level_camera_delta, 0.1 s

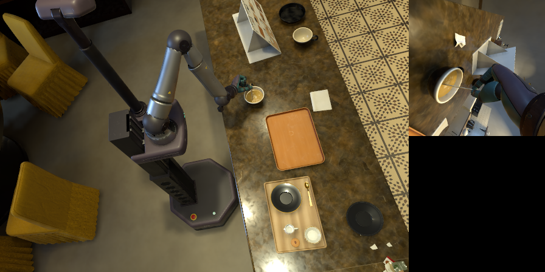R -65 1396 927, 81 56 19, -32 14 94, 0, tips 15 38 125, 17 51 125, 6 45 65, -10 42 57, -22 41 52. Base. Camera 1532, -19 89 42, 98 21 0

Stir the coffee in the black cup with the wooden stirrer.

R495501544500500500501t501508498i501493498m500500500r500500500l501500500 B500500500
